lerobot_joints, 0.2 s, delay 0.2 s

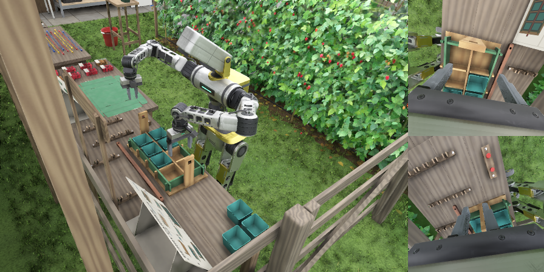R joints 132 76 -121 116 -77 95 -41, 360 -347 243, 0 0 -100, -98 21 0, 28. L joints 113 44 -106 114 105 -83 -26, 394 158 216, 0 0 -100, 100 -5 0, 95. Torso joints 466. Base. Camera 993 1016 1105, -52 -60 -61, -78 63 4
{"right_j1.pos": 132.2, "right_j2.pos": 76.3, "right_j3.pos": -121.0, "right_j4.pos": 115.9, "right_j5.pos": -77.0, "right_j6.pos": 95.1, "right_j7.pos": -40.5, "right_grip.pos": 25, "left_j1.pos": 112.8, "left_j2.pos": 43.9, "left_j3.pos": -106.4, "left_j4.pos": 113.8, "left_j5.pos": 104.8, "left_j6.pos": -83.1, "left_j7.pos": -25.9, "left_grip.pos": 86, "t1.pos": 465.9, "forward.pos": 0.0, "left.pos": 0.0, "turn_left.pos": 0.0}

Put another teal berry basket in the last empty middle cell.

{"right_j1.pos": 132.2, "right_j2.pos": 76.3, "right_j3.pos": -121.0, "right_j4.pos": 116.0, "right_j5.pos": -77.1, "right_j6.pos": 95.1, "right_j7.pos": -40.5, "right_grip.pos": 25, "left_j1.pos": 116.6, "left_j2.pos": 63.1, "left_j3.pos": -109.3, "left_j4.pos": 119.6, "left_j5.pos": 102.4, "left_j6.pos": -88.4, "left_j7.pos": -38.5, "left_grip.pos": 86, "t1.pos": 466.2, "forward.pos": 0.0, "left.pos": 0.0, "turn_left.pos": 0.0}
